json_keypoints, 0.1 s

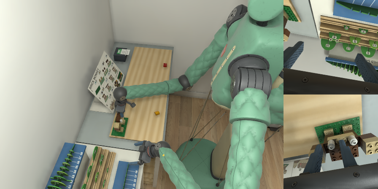R 689 109 915, 0 0 -100, -9 100 0, 35. L 533 393 951, 77 0 -64, 0 100 0, 110. Base. Camera 358 891 2112, 16 -62 -77, -97 -23 -1
{"right": {"points": [688.6, 108.9, 1034.7, 691.2, 81.1, 914.8, 686.5, 136.2, 914.7]}, "left": {"points": [441.3, 393.1, 1027.7, 533.4, 457.7, 950.4, 533.0, 327.7, 950.6]}, "base": [0.0, 0.0, 0.000]}

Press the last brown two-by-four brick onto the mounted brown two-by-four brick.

{"right": {"points": [688.6, 92.7, 1075.2, 690.1, 59.1, 955.1, 687.3, 126.5, 955.2]}, "left": {"points": [441.5, 393.2, 1027.5, 533.7, 457.8, 950.3, 533.2, 327.8, 950.4]}, "base": [0.0, 0.2, 0.000]}
